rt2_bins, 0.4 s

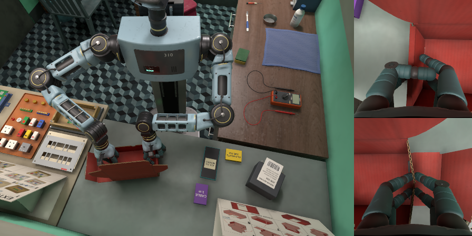R 459 -242 838, 31 4 -95, 13 -99 0, 0, tips 18 -5 130, 19 9 131, -19 7 130, -19 -7 129. L 431 -27 844, 40 15 -91, 17 -98 -9, 0, tips 19 20 131, 19 21 84, -19 -11 127, -19 23 130. Base. Camera 748 105 1834, -47 -4 -88, -3 100 -3

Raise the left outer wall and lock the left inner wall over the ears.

0 128 128 128 128 128 128 255 128 128 128 128 128 128 128 128 128 128 128 128 128 128 118 151 131 138 255 127 127 126 128 128 128 128 128 128 128 128 128 128 128 128
